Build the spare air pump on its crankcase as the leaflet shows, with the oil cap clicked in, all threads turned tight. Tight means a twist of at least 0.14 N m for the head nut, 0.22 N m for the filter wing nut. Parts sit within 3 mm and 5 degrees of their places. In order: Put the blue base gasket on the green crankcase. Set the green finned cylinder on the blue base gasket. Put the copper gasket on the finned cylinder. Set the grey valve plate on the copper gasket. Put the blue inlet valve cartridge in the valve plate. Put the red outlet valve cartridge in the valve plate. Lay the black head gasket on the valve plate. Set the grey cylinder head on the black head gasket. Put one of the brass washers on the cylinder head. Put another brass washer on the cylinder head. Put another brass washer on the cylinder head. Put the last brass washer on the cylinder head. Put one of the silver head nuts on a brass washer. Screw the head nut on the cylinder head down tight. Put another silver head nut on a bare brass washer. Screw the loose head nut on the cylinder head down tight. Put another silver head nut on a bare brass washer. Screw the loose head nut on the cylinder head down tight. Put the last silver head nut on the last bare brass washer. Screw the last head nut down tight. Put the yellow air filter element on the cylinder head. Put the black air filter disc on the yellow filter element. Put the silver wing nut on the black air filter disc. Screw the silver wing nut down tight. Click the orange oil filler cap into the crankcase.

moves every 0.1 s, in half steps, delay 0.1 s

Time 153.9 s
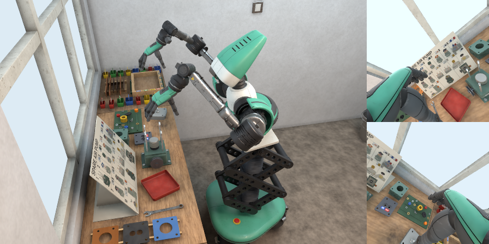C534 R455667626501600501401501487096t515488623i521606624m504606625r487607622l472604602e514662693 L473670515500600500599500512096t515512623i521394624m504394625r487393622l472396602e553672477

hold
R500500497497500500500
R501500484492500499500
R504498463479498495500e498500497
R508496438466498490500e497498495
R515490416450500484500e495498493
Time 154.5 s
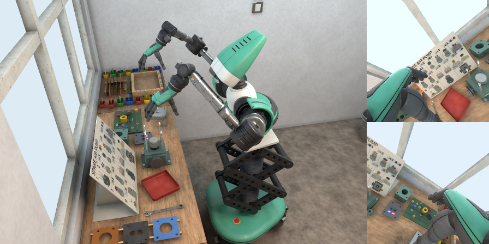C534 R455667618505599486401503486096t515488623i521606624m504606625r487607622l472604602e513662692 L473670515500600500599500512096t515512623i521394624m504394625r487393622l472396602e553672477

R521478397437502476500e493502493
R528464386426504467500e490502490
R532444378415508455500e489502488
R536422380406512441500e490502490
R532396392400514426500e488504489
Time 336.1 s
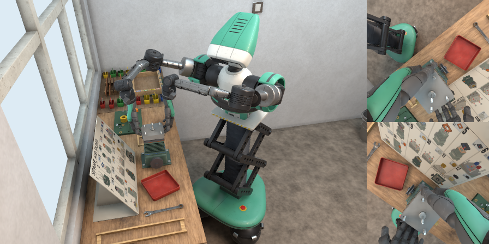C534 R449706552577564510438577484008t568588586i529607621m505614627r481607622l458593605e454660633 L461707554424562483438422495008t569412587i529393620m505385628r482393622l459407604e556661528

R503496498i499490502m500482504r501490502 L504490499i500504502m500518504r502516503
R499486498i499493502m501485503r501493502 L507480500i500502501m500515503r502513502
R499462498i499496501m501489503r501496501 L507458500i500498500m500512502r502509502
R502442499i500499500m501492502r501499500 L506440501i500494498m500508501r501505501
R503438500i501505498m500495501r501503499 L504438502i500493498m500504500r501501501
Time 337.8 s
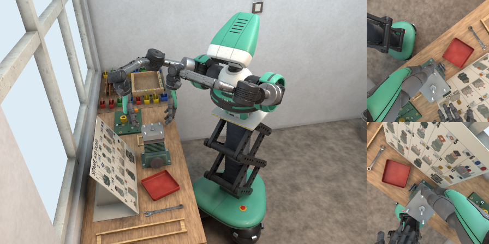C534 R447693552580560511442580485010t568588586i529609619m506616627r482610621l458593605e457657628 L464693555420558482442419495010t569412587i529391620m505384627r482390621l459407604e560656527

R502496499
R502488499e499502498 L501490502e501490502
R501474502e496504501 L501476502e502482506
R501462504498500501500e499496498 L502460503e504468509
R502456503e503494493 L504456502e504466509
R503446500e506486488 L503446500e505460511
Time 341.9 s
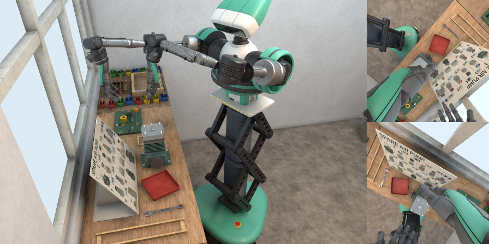C534 R429653544580559497440580496010t568588586i529609619m506616627r482610621l458593605e460628608 L447653544419558497442419505010t569412587i529391620m505384627r482390621l459407604e540619508

hold
hold
hold
Rt500501499i500504499m499502499
Rt497506496i499514494m499511496r500505498l500502499
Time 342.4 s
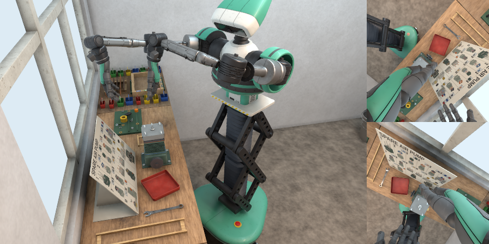C534 R430653545580560497440580495010t568588586i529609619m506616627r482610621l458593605e460628608 L447653545419558496442419505010t569412587i529391620m505384627r482390621l459407604e541619508

Rt494510492i498520490m499521490r500512495l500509496
Rt490512491i498523485m499525485r500526485l501517492
Rt493509492i498516488m499524482r501529480l502521488
Rt494506496i499510492l502521485
Rt495503500i500508492r501507494l502509493
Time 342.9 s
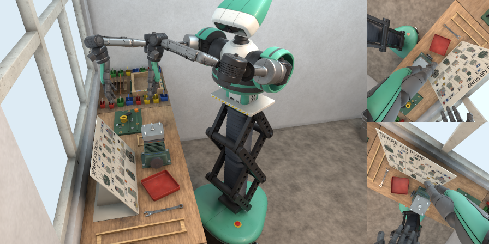C534 R430653545580560497440580495025t560600577i527635605m505644612r482635608l459610597e460628608 L447653545419558496442419505010t569412587i529391620m505384627r482390621l459407604e541619508

Rt497499503i498498503m500498502r501499500l501503497
Rt498489509i492470521m499469518r501481514l500495504
Rt493475512i490436529m500418513r503439519l504467515
Rt482462509i493419518m502401474r506407490l512430502
Rt470454497i498437503m503429451r506420457l515427473
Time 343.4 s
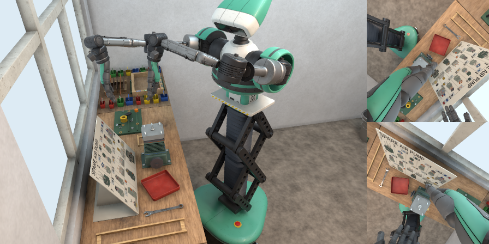C534 R430653545580560497440580495000t551587587i517597626m504592625r484601621l464599601e460628608 L447653545419558496442419505010t569412587i529391620m505384627r482390621l459407604e541619508

Ri502464496m502473457r505460447l509455458
Rt483479494i501489498l506487468
Rt492492497i500497499m500499495l503500487
Rt497498499l501500495
R496506505493492497500t498498499i500499500 L514486493501504502500
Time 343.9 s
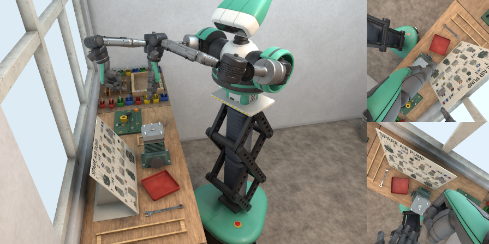C534 R430653545580560497440580495000t523546581i517549625m506544575r490540567l477538562e460628608 L447653545419558496442419505010t569412587i529391620m505384627r482390621l459407604e541619508

R492516510485484496500 L534472479501510504500
R489522515481478494500i500501500 L559474462502518506500
R488524518478474493500 L579488450503524508500
R488526518475472493500 L591500442502526510500
R487528519475472493500 L594508439502526510500
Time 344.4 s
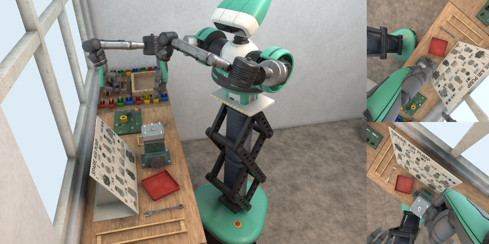C534 R427658549583556503447580473000t521544580i517548624m506543574r490540566l477539559e458633612 L461649537416553509448415512010t569412587i529391620m505384627r482390621l459407604e558621491

R486532522475474496500 L594508442501528509500
R485538527473474497500 L592508443503528508500
R485542530473474499500 L590508444503528508500
R484546533471476501500 L588508444501528509500
R485550535472476502500 L572508453501522509500
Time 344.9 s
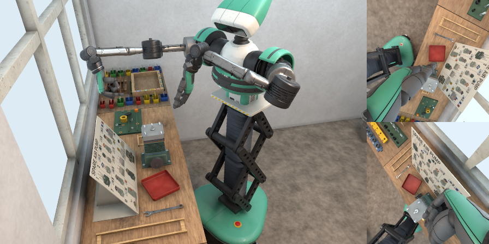C534 R423668556583555511460571442000t521544580i517548624m506543574r490540566l477539559e455642619 L485650522416545531461411521010t569412587i529391620m505384627r482390621l459407604e590632477

R485556537471478503500 L554506465502516506500
R484560540470478506500 L529504482501510502500
R482562547471478508500
R481564550471480511500e498534553 L498500501
R482566551470480513500e500530556
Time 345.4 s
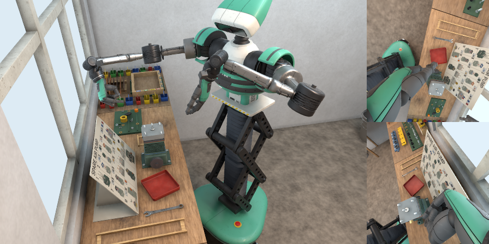C534 R419684567577563512472551418000t521544580i517548624m506543574r490540566l477539559e454652632 L495651516418541540466409524010t569412587i529391620m505384627r482390621l459407604e600635477

R484568555473482517500
R484568557474482518500
R482568561475482520500
R481570564476482522500
R482570569478482525500
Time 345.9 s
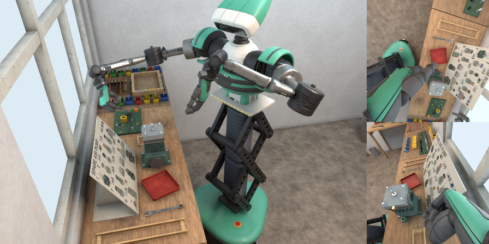C534 R414703582564577508482525405000t521544580i517548624m506543574r490540566l477539559e456660647 L495651516418541540466409524010t569412587i529391620m505384627r482390621l459407604e600635477

R483570573479484526500
R481568574481484528500
R482570576485484530500
R480570577487484531500
R482570579490482531500
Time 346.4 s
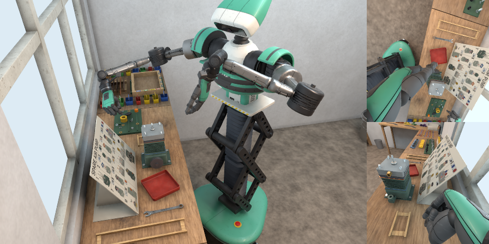C534 R408723601541591502493505400000t521544580i517548624m506543574r490540566l477539559e461666660 L495651516418541540466409524010t569412587i529391620m505384627r482390621l459407604e600635477

R482570579493482532500e515504536
R482570579496482532500
R482568579496484532500
R480566577496484532500
R484556565498486528500
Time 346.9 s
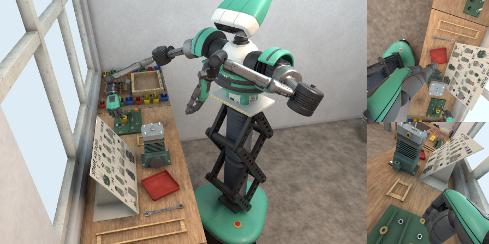C534 R401742623513599501508500400000t521544580i517548624m506543574r490540566l477539559e465668668 L495651516418541540466409524010t569412587i529391620m505384627r482390621l459407604e600635477

R489544547499490520500
R494524526500494510500
R499508508
R501500502501500502500
hold
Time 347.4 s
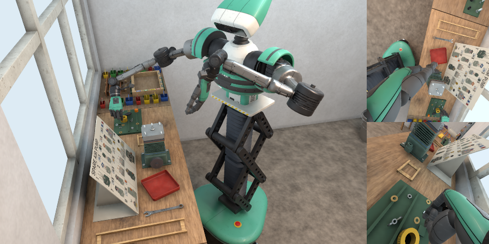C534 R399750631500600500515500401000t521544580i517548624m506543574r490540566l477539559e467670668 L495651516418541540466409524010t569412587i529391620m505384627r482390621l459407604e600635477

hold
hold
hold
R500516500
R501534502499500498500
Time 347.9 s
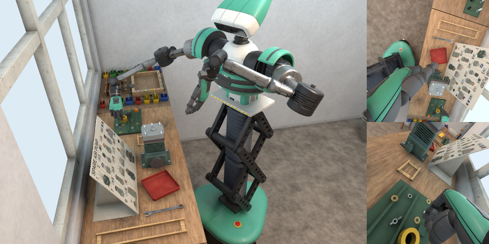C534 R399750631500600500515500401000t521544580i517548624m506543574r490540566l477539559e467670669 L495651516418541540466409524010t569412587i529391620m505384627r482390621l459407604e600635477

R501536502
R500530500
R500522500
R503516500
R501508502i499503501
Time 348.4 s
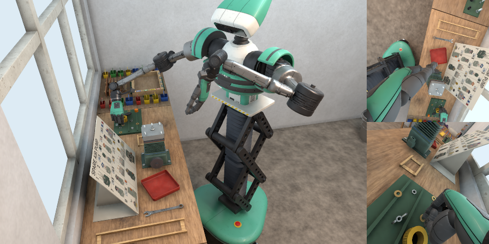C534 R399758631501600500515499401000t521544580i517548624m506543574r490540566l477539559e466675662 L495651516418541540466409524010t569412587i529391620m505384627r482390621l459407604e600635477

hold
R501508502500498500500
hold
R501508502
Ri499503501
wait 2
R504508492
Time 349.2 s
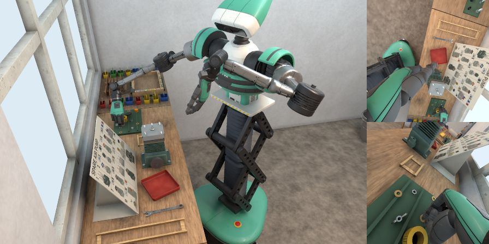C534 R399758631500600499515499401000t521544580i517547624m506543574r490540566l477539559e466675661 L495651516418541540466409524010t569412587i529391620m505384627r482390621l459407604e600635477

R510508483i500502501
R514508478
R514506478i500502501
R514506478
R514504478i499504501
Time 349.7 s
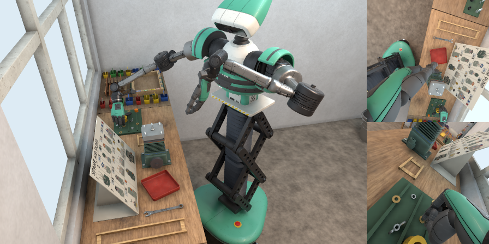C534 R401758627500600499515499401000t521544580i518544623m506543574r490540566l477539559e467675664 L495651516418541540466409524010t569412587i529391620m505384627r482390621l459407604e600635477

R511500480
R509492484
R506468491
R502446499e502462530
R500440503
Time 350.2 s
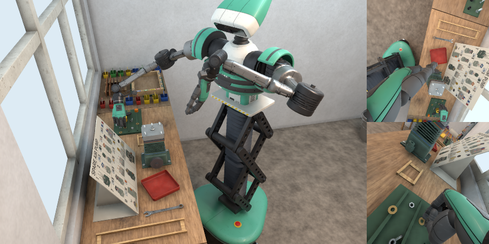C534 R404755623500600500516500401000t521544580i517548624m506543574r490540566l477539559e468673668 L495651516418541540466409524010t569412587i529391620m505384627r482390621l459407604e600635477

R500448503
R500470500500500500500
R500490500
hold
hold
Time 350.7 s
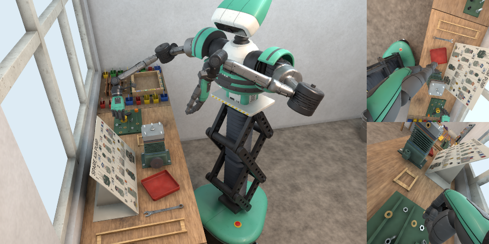C534 R404745623500600500515500401000t521544580i517548624m506543574r490540566l477539559e468666673 L495651516418541540466409524010t569412587i529391620m505384627r482390621l459407604e600635477

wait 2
Rt500501502i499503501
Rt499499517i498517504
Rt497481538i497537504l501500500
Rt496458541i499545500
Rt495448525i499540496
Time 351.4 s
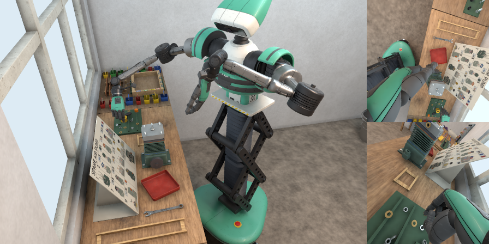C534 R404745623500600500515500401000t520542599i515565628m506543574r490540566l478539559e468666673 L495651516418541540466409524010t569412587i529391620m505384627r482390621l459407604e600635477

Rt498465507i501523495
Rt499481498i500513496
Rt500492498
hold
R498510501500504500500t500509501i500496500
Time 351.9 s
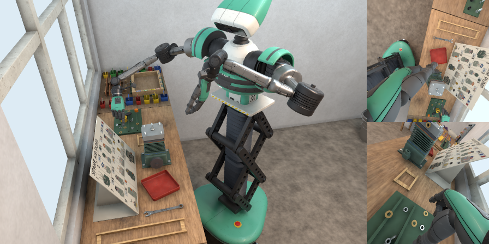C534 R404745623500600500515500401067t515490624i515601625m506543574r490540566l478538559e468666673 L495651516418541540466409524010t569412587i529391620m505384627r482390621l459407604e600635477

R498530504500510500500t500515501i500490500
R498544504500514500500t500515498i500491500
R498546504500514500500t499511492
R497532502500510500500t500512484i500493490
R498514501t500510485i500490484
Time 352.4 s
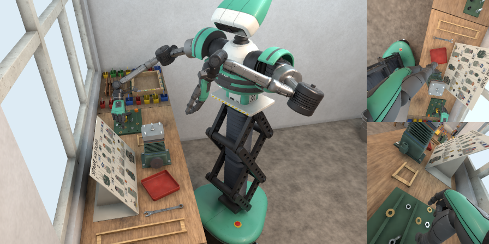C534 R403754624500600500506500400044t515508620i515590626m506543574r490540566l478538559e469671671 L495651516418541540466409524010t569412587i529391620m505384627r482390621l459407604e600635477

Rt501511489i501489483
R501500502t501511496i501491490
Rt501508499i502490497
Rt501503500i501494500
Ri500495500
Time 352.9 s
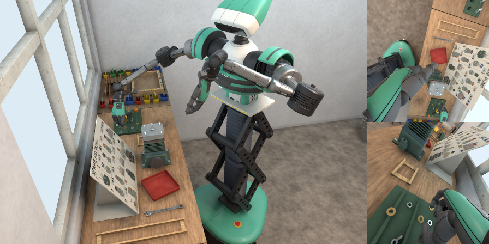C534 R403755624500600500505500400020t517523607i516574608m506543574r490540566l478538559e469671671 L495651516418541540466409524010t569412587i529391620m505384627r482390621l459407604e600635477

Ri500497500
R500500500
R503512500i500498499
R504526502501502502500t500506498i501493497m500500498r500500498l501501499
R503532500t500501500i500499500m500501500r500500499l501501500
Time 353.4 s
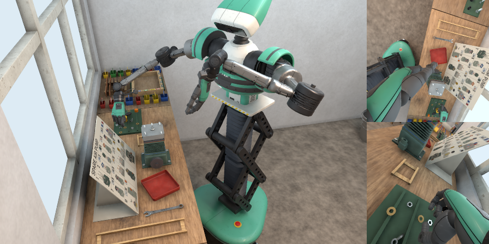C534 R403757624500600500505500400017t517523607i517568607m506543574r490540566l478538559e469672670 L495651516418541540466409524010t569412587i529391620m505384627r482390621l459407604e600635477

R500530500t500505499i501496499m500500499r500500499l501501499
R500524500t500499501i499504502m500500501r500500501l500500501
R500516500m500500501
Ri499503501
hold
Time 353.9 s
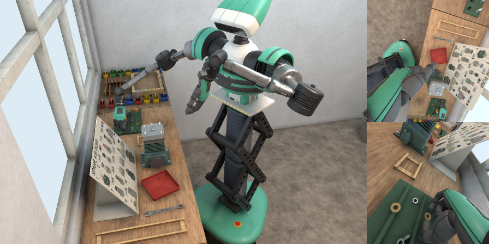C534 R403763625500600500504500400013t517527606i517566607m506543574r490540566l479539559e469675668 L495651516418541540466409524010t569412587i529391620m505384627r482390621l459407604e600635477

R502504499i500502501
Ri500503501
Rt500501500i500499501
Rt500505500i500496501
hold
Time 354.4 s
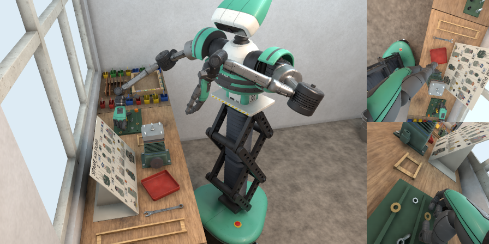C534 R403763625499600500504500400014t517526606i518567607m506544574r490540566l479539560e469675668 L495651516418541540466409524010t569412587i529391620m505384627r482390621l459407604e600635477

R501504502i500496500
Rt500502500i500496500
Rt500502500i500496500
Rt500502500i500496501
Rt500503500i500496501
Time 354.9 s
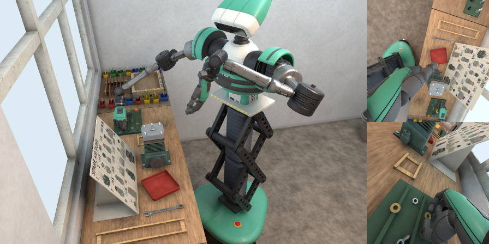C534 R403763624499600500504500400005t517532606i518561607m506544574r490540566l479539560e469675668 L495651516418541540466409524010t569412587i529391620m505384627r482390621l459407604e600635477

Rt500499500i500499500
Rt501502498i501498498m500500498r500500498l500500498
Ri501497498m500500497r500500497l501500497
R501500502t501504499m500500497
R501494502i500496499m500500497r500500497l501501497
R500484500t499503499m500500497r500500497
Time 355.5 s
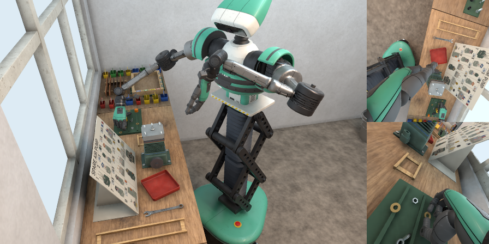C534 R403763625500600500504500400004t518533606i519560607m506544572r490540564l479539557e469675668 L495651516418541540466409524010t569412587i529391620m505384627r482390621l459407604e600635477

R500476500i500496499m500500497l500500498
R500468500m500500497r500500497l500500498
R500466500m500500497l500500498
R500474500t500502499i501497499m500501498r500501498l500501499
Rr499502500
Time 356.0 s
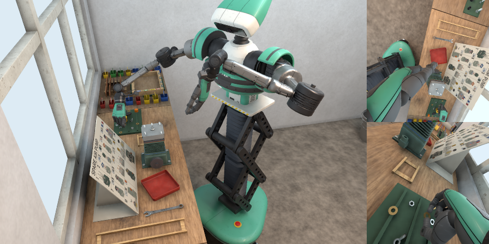C534 R403756625499600500504500400004t518533606i518560608m506544566r491540559l479540553e469671672 L495651516418541540466409524010t569412587i529391620m505384627r482390621l459407604e600635477

Rm500500501l500500501
hold
R500498500
R503476493500498500500
R507448485
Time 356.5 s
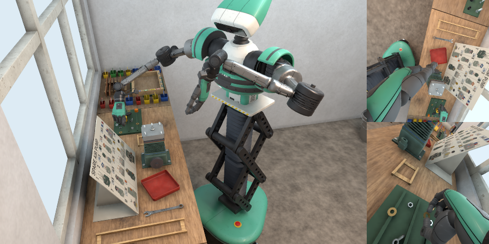C534 R403754624500600500505500400004t518533606i519560608m506544567r490542560l478540554e469670673 L495651516418541540466409524010t569412587i529391620m505384627r482390621l459407604e600635477

R511422480500496500500
R514406475500496500500
R517396471500496500500
R517396469500496500500
R519400465499494498500i500497498m500500501r500500501
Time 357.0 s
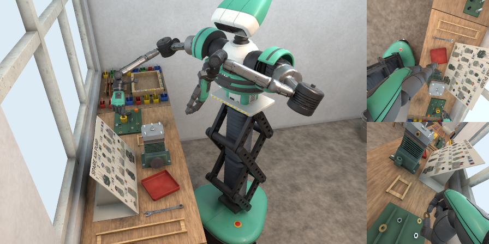C534 R407729617499600500508501400004t518533606i519560608m506544567r490542560l478540554e471657681 L495651516418541540466409524010t569412587i529391620m505384627r482390621l459407604e600635477

R525408456499494498500
R536430436500492500500t500503499i500496498m500500499r500500499e493482497
R545458418500490500500l500500499
R550480407499488498500
R552494403499486498500t500504498
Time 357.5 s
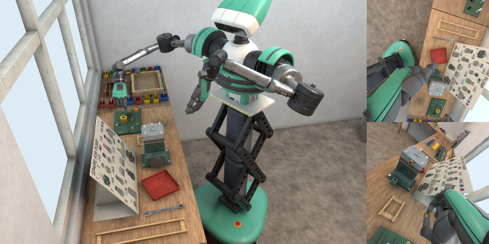C534 R417714599499600500516500401004t518532607i518559608m506544566r490542559l478540554e469655680 L495651516418541540466409524010t569412587i529391620m505384627r482390621l459407604e600635477

R552500403499486498500
R553500405500488500500
R555500403500488500500
R555500403498486501500e478526444
R553500405498488501500e478522440
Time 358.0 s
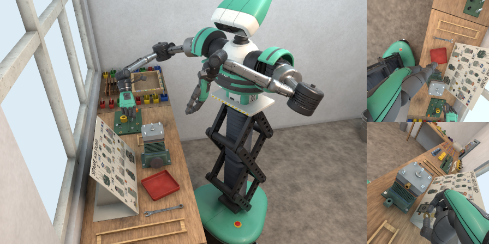C534 R430714575500600500527500404004t517532607i518560608m506544566r490542559l478540553e465662670 L495651516418541540466409524010t569412587i529391620m505384627r482390621l459407604e600635477

R553498405500488500500
R551500409500488500500
R547498416498488501500
R538500432500492500500
R529498448500494500500
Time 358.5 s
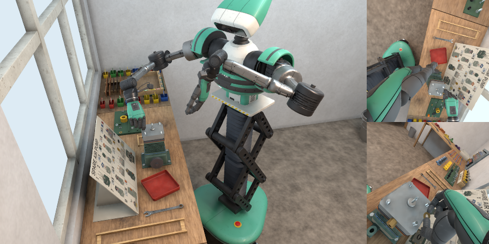C534 R444714550499600501538501408004t517532607i518560608m506544566r490542559l478540553e459669649 L495651516418541540466409524010t569412587i529391620m505384627r482390621l459407604e600635477

R517498471
R506500491
R500500500497500500500
hold
hold
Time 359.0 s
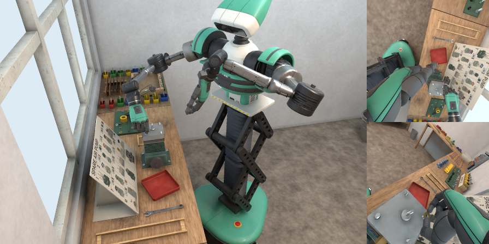C534 R446714546500600500540500408004t517532607i518560608m506544566r490542559l478540553e459670646 L495651516418541540466409524010t569412587i529391620m505384627r482390621l459407604e600635477

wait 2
R500502497
R502504496
R500504497
hold
R500502500
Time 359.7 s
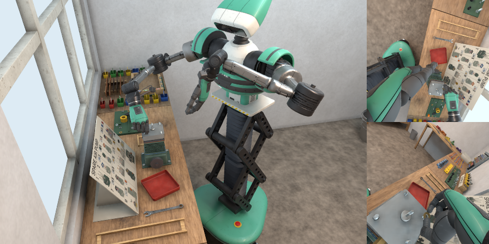C534 R446714545500600500540500408004t517532607i518560608m506544566r490542559l478540553e459671645 L495651516418541540466409524010t569412587i529391620m505384627r482390621l459407604e600635477

hold
hold
R502500499
R501502502
hold
hold
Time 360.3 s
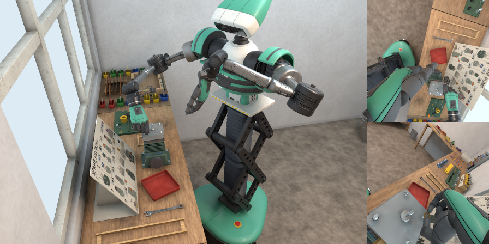C534 R446715545500600499540500408004t517532607i518560608m506544566r490542559l478540553e459671646 L495651516418541540466409524010t569412587i529391620m505384627r482390621l459407604e600635477

R500502500
hold
R500504500
hold
hold
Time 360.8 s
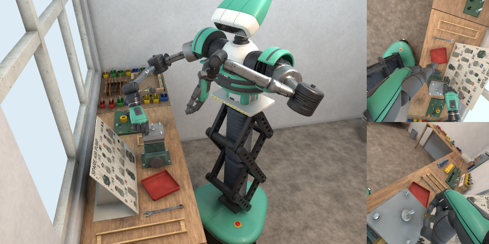C534 R446716545500600500540500408004t517532607i518560608m506544566r490542559l478540553e460671645 L495651516418541540466409524010t569412587i529391620m505384627r482390621l459407604e600635477

hold
R500504500
R500510500
R500512500
R500510500
hold
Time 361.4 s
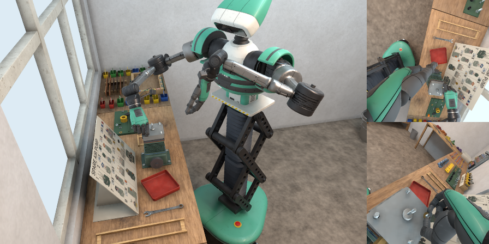C534 R446718545500600500540500408004t517533607i518560608m506544566r490542559l478540553e460672645 L495651516418541540466409524010t569412587i529391620m505384627r482390621l459407604e600635477

hold
hold
Rm500500499
Rr500501499l501501499
R501502502i501495498
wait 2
Rt500502499i500497499
Rt501500500i499500500
Rt500499500i500501500
R498502501t500498500i500502500
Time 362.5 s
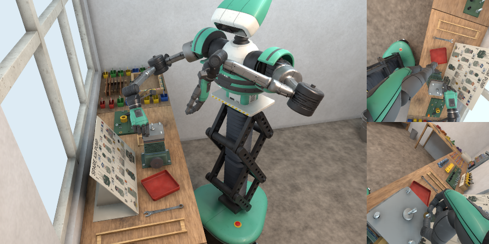C534 R446718545500600499540500408004t518532607i518560608m506544565r490542558l479541553e460672646 L495651516418541540466409524010t569412587i529391620m505384627r482390621l459407604e600635477

Rt500497500i500503500
Rt500496501i500504500
Rt500493501i499508500m500500503r500499503l500499502
Rt499493501i498508500m500500506r500498504l500498503
Rt499494500i498507500m500500506r500499503l501498503
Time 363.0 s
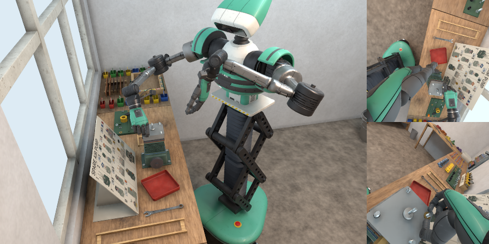C534 R446718545500600500540500408013t518527607i518566607m506544567r490542560l479541554e460672645 L495651516418541540466409524010t569412587i529391620m505384627r482390621l459407604e600635477

Rm500500505r500500502l501498503
R500492500t500500499i500501501m500500504r500500505l500500504
R500478500t500503499i500498500m500500502r500499504
R500462500t501505499i501495499m500500497r500500499l500501499
R501454502m500500497
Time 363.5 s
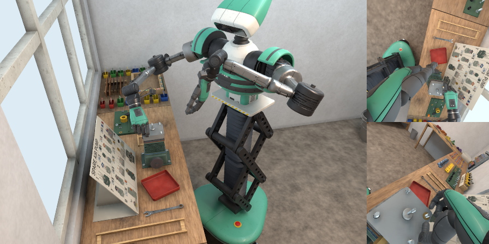C534 R446716545500600500540500408018t517524606i517570608m506544574r490540565l478539559e460671646 L495651516418541540466409524010t569412587i529391620m505384627r482390621l459407604e600635477

R501462502t500499501i500500501m500500501r500500501l500500501
R500480500t500501500i500499500m500500502r500500502l500500501
Rt500499501i500501501m500500503r500500503l500500503
hold
R502500499
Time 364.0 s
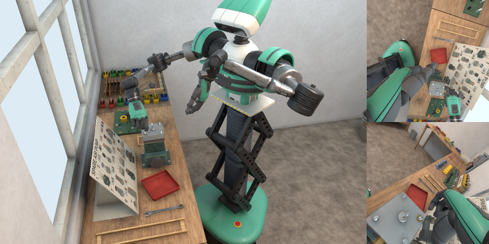C534 R446709545500600500540500408013t517527606i518567608m506543574r490541566l478539560e459669646 L495651516418541540466409524010t569412587i529391620m505384627r482390621l459407604e600635477

R498494504504506499500t500499500i500501500
R491484511509516499500
R482476520512524496500e494476512
R478470525514530495500
R478470528517534496500
